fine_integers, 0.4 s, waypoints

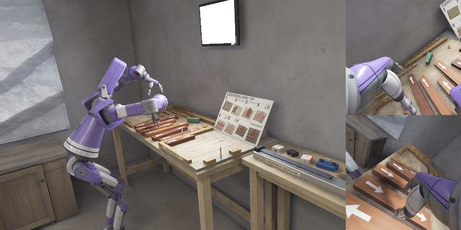R 427 -124 54, 0 0 -100, 0 100 0, 34, tips 15 13 124, 15 80 125, 6 43 74, -10 40 66. L 508 5 267, 0 0 -100, -100 0 0, 96, tips 15 12 123, 21 -106 124, 4 -106 125, -13 -107 122. Base. Camera -374 -1965 703, 44 85 -28, 87 -48 -10
42748,-12367,5407,-42,31380,48,3367,1492,1307,12435,1533,8005,12508,612,4341,7427,-1002,4010,6594,50789,508,26659,22200,-22212,1,9600,1508,1200,12308,2107,-10569,12422,400,-10624,12529,-1252,-10687,12155,0,0,0

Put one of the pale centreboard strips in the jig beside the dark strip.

42792,-12357,2652,-42,31402,-40,3385,1489,1289,12435,1480,8075,12533,615,4348,7359,-1002,4009,6603,50795,494,26660,22197,-22215,2,9600,1508,1200,12308,2107,-10569,12422,399,-10624,12529,-1252,-10687,12155,-1,-8,-1
